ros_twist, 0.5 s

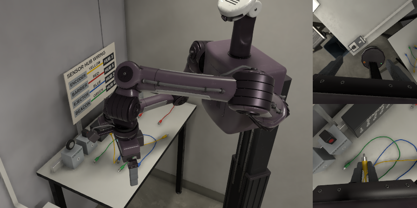R 488 -360 156, 3 -33 -94, -100 -9 0, 13. L 527 228 500, 0 0 -100, 0 -100 0, 110. Base. Camera 652 844 1146, -26 -78 -57, -95 32 0

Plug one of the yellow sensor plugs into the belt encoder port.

right_twist: {linear: {x: 0.149, y: 0.112, z: -0.063}, angular: {x: 0.00, y: 0.01, z: 0.71}}
right_gripper: {position: 0.000}
left_twist: {linear: {x: 0.000, y: 0.001, z: 0.000}, angular: {x: 0.00, y: 0.00, z: 0.00}}
left_gripper: {position: 0.110}
cmd_vel: {linear: {x: 0.000, y: 0.000}, angular: {z: 0.000}}
